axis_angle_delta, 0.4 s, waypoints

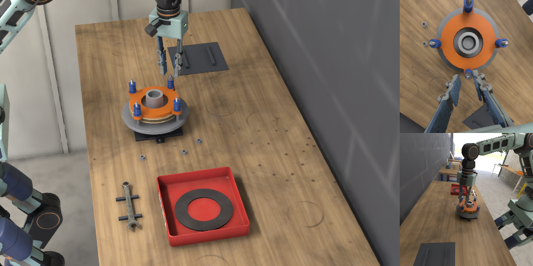R 584 49 160, -1 0 -100, -87 50 1, 29. Base. Camera 363 -1563 1231, 14 76 -63, 98 -19 -1

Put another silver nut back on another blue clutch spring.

position: 0.2 -9.6 1.3; rotation: 0.01 -0.01 1.00 37.7; gripper: 3.0
base: 0.0 0.0 0.0
